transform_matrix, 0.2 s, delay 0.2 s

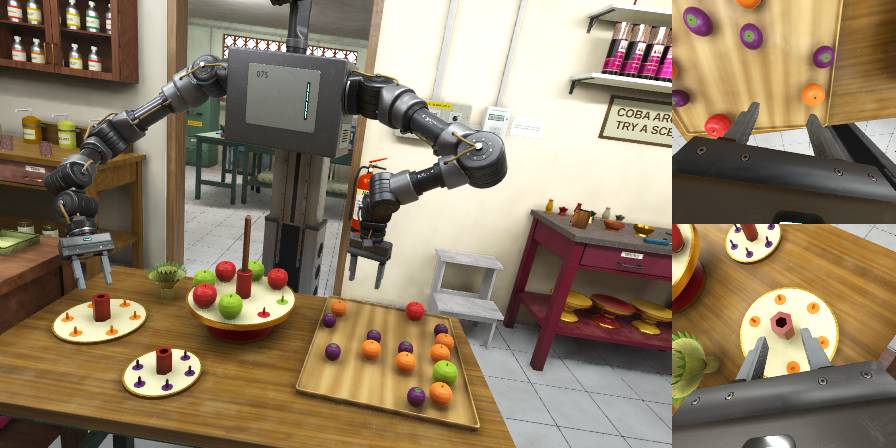R 501 -297 90, 32 56 -77, 86 -50 0, 46. L 225 330 133, 0 0 -100, -20 -98 0, 66. Base. Camera 1208 440 578, -94 -20 -29, -25 96 13
right matrix: 0.389 0.864 0.321 0.501 0.661 -0.504 0.556 -0.297 0.642 -0.004 -0.767 0.090; gripper: 0.046
left matrix: 0.981 -0.196 -0.005 0.225 -0.195 -0.981 0.002 0.330 -0.005 -0.001 -1.000 0.133; gripper: 0.066
base: 0.000 0.000 0.000

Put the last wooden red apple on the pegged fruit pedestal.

right matrix: 0.389 0.864 0.321 0.501 0.661 -0.504 0.555 -0.297 0.642 -0.004 -0.767 0.090
left matrix: 0.980 -0.197 -0.002 0.171 -0.197 -0.980 0.001 0.426 -0.003 0.000 -1.000 0.116
